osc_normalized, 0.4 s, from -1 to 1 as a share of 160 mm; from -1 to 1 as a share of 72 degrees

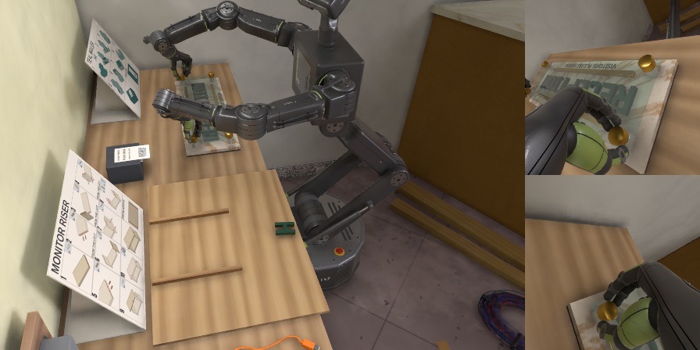R 522 -409 64, -1 1 -100, -75 -66 0, 27, tips 15 26 124, 24 68 125, 6 68 125, -10 43 56, -22 42 51. L 516 62 65, 0 0 -100, 64 77 0, 28, tips 16 -26 125, 24 -68 125, 6 -69 126, -10 -43 56, -22 -42 51. Base. Camera 559 1370 984, -17 -74 -65, -98 21 1

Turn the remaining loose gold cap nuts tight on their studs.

[-0.009, 0.009, 0.004, 0.008, -0.008, 0.598, 0.39, 0.000, 0.000, 0.000, 0.000, 0.000, 0.000, 0.000, 0.000, 0.000, 0.001, -0.014, 0.039, -0.004, -0.009, 0.026, -0.007, 0.004, -0.004, -0.002, 0.005, 0.601, 0.38, -0.007, 0.005, 0.000, 0.000, -0.005, 0.000, 0.000, 0.000, 0.000, 0.001, 0.014, 0.052, 0.005, 0.020, 0.036, 0.000, 0.000, 0.000]
